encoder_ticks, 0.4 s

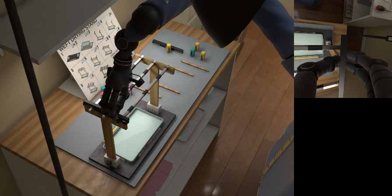R joints 127 19 -105 102 -56 32 101, 717 142 345, 5 35 -94, 10 93 35, 11, tips 0 -17 176, 15 16 177, -15 17 178. Torso joints 627. Base. Camera 248 908 1318, 29 -64 -71, -91 -41 0
3497,2262,849,3205,1412,2408,3194,11,0,-17,176,15,16,177,-15,17,178,627,0,0,2048

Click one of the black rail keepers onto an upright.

3504,2234,840,3182,1389,2428,3187,0,0,5,165,15,-2,170,-15,-2,170,627,0,0,2048
